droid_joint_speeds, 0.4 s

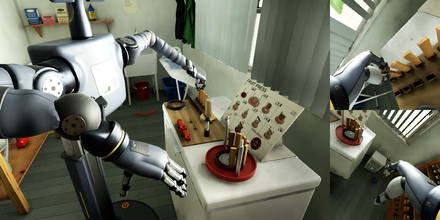R joints -2 109 -2 128 97 -39 10, 430 -311 326, 0 0 -100, 87 50 0, 96, tips 15 -12 123, 21 106 124, 4 106 125, -13 107 122, -28 104 102. L joints 68 100 -110 74 80 -16 20, 308 776 117, -9 15 -98, -85 -53 0, 6, tips 15 -36 124, 24 -58 126, 6 -58 125, -10 -41 65, -22 -39 59. Torso joints 840. Base. Camera 579 -576 667, -33 82 -46, 93 35 -5

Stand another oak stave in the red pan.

[0.01, 0.00, -0.01, 0.00, 0.00, 0.00, 0.00, 0.00, 0.000, 0.000, 0.000, 0.000, 0.000, 0.000, 0.000, 0.000, 0.000, 0.000, 0.000, 0.000, 0.000, 0.000, 0.000, 0.03, 0.10, 0.13, 0.09, 0.02, -0.13, -0.10, 1.00, 0.000, -0.012, -0.004, -0.003, 0.008, -0.004, -0.001, 0.009, -0.005, 0.000, 0.000, -0.006, 0.001, -0.001, -0.007, 0.000, 0.000, 0.000, 0.000]
